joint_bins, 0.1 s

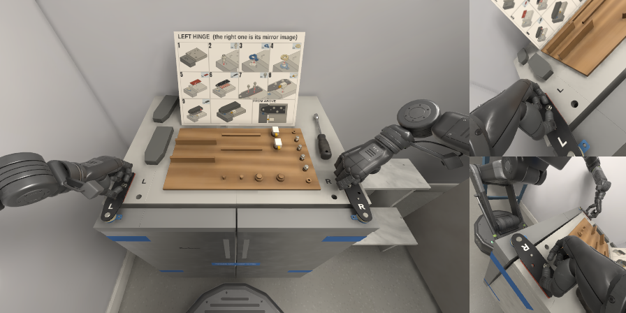R joints 100 66 -106 91 132 -79 -96, 412 -314 7, -2 4 -100, -37 93 5, 7, tips 18 31 107, 18 63 108, 6 44 74, -10 40 66, -22 39 59. L joints 103 87 -110 130 56 -47 42, 412 312 6, 4 -2 -100, -97 25 -4, 7, tips 17 -32 107, 18 -63 108, 6 -43 74, -10 -40 66, -22 -39 60. Torso joints 222. Base. Head 0 43. Camera 128 0 465, 65 0 -76, 0 -100 0

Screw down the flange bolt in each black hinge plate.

127 117 129 120 123 109 103 0 128 130 128 128 126 128 128 128 128 128 128 128 128 128 128 124 117 130 134 112 97 175 0 128 126 128 128 130 128 128 128 128 128 128 128 128 128 128 128 128 128 128 128 128
